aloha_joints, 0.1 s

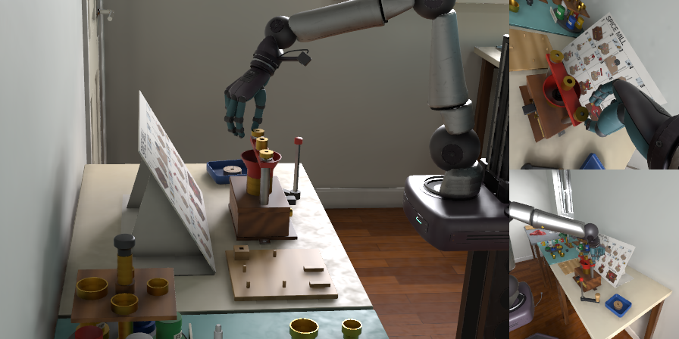R joints 25 14 7 93 35 56 -73, 539 -56 200, 0 0 -100, 79 62 0, 35, tips 14 22 124, 24 72 126, 7 73 125, -10 41 66, -21 39 60. Torso joints 559. Base. Camera 776 1777 801, -13 -93 -35, -99 12 4
[0.435, 0.250, 0.122, 1.629, 0.619, 0.970, -1.269, 0.37, 0.014, 0.022, 0.124, 0.024, 0.072, 0.126, 0.007, 0.073, 0.125, -0.010, 0.041, 0.066, -0.021, 0.039, 0.060, 0.559, 0.000, 0.000, 0.000]

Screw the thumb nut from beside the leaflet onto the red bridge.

[0.450, 0.187, 0.121, 1.705, 0.634, 0.971, -1.291, 0.38, 0.015, 0.021, 0.125, 0.024, 0.072, 0.126, 0.007, 0.073, 0.125, -0.010, 0.041, 0.066, -0.021, 0.040, 0.059, 0.559, 0.000, 0.000, 0.000]
